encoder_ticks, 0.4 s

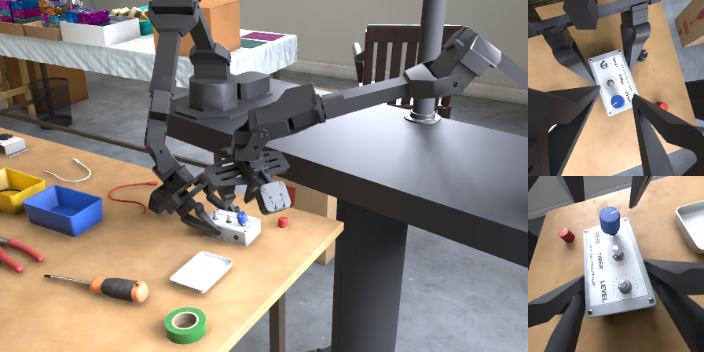R joints 32 43 98 68 49 54, 390 -101 21, -20 69 -69, 96 26 -2, 59. L joints 51 54 51 25 62 113, 392 -56 83, -14 -43 -89, -95 32 -1, 39. Camera 1050 620 586, -66 -61 -43, -67 74 -2
2407,2541,3166,2825,2602,2663,59,2625,2668,2629,2335,2749,3328,39

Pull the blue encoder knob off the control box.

2407,2541,3167,2828,2601,2659,55,2625,2667,2654,2326,2749,3337,40
